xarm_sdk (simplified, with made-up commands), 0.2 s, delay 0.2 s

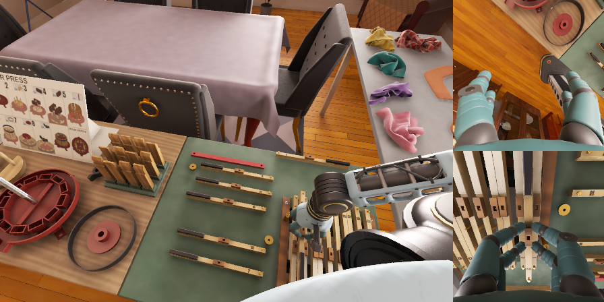R 224 -319 91, 0 0 -100, 60 80 0, 7, tips 19 -12 131, 19 12 131, -19 11 131, -19 -11 131. L 339 407 371, 0 0 -100, 0 -100 0, 112, tips 19 66 131, 19 -66 131, -19 -66 131, -19 66 131. Base. Camera 120 -31 729, 56 -25 -79, -41 -91 0
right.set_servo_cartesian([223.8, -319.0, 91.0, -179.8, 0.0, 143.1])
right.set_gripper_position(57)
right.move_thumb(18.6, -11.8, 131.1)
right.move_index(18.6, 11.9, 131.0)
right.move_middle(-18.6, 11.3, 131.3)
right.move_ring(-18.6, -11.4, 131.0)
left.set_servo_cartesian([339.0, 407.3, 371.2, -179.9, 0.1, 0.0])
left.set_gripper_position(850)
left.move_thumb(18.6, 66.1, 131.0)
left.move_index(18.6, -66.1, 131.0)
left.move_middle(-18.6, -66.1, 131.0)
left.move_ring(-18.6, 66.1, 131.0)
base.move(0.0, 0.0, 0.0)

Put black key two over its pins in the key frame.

right.set_servo_cartesian([223.4, -319.3, 87.3, -179.8, 0.0, 143.1])
right.set_gripper_position(0)
right.move_thumb(18.6, -7.5, 129.7)
right.move_index(18.6, 4.8, 128.0)
right.move_middle(-18.6, 4.9, 129.0)
right.move_ring(-18.6, -4.3, 128.8)
left.set_servo_cartesian([338.6, 407.5, 371.2, -180.0, 0.1, 0.0])
base.move(0.0, 0.1, 0.0)
